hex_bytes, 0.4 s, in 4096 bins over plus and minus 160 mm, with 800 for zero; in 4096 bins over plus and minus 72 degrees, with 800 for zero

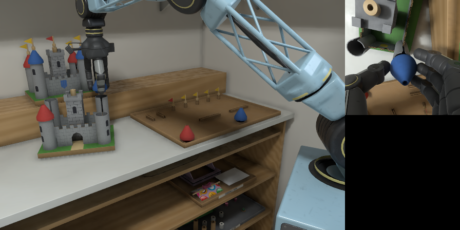R -275 258 1048, -1 100 3, -35 -3 94, 49, tips 0 -35 176, 30 29 177, 0 37 179, -30 28 178. Camera 455, -1 34 94, 100 2 0

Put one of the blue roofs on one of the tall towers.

7F27E38B77E27F9800C70800800800800800800800800800800800800
